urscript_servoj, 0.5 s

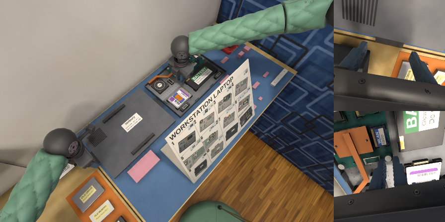R joints 81 60 -105 100 80 -68 130, 740 -415 40, 0 0 -100, -100 -4 0, 14. L joints 60 38 -76 104 66 -90 -27, 731 116 66, 0 0 -100, -100 0 0, 80. Torso joints 800. Base. Camera 401 -6 793, 31 -29 -90, -71 -70 -2
servoj([1.4067, 1.0526, -1.8373, 1.7438, 1.4025, -1.1818, 2.2685]) # right
rq_move(223) # right
servoj([1.0527, 0.6647, -1.3325, 1.8185, 1.1489, -1.5700, -0.4667]) # left
rq_move(69) # left
set_torso([0.800])
set_base([0.000, 0.000, 0.0000])

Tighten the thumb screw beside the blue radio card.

servoj([1.4127, 1.0586, -1.8461, 1.7343, 1.4090, -1.1709, 1.7658]) # right
servoj([1.0524, 0.6645, -1.3329, 1.8184, 1.1480, -1.5691, -0.4670]) # left
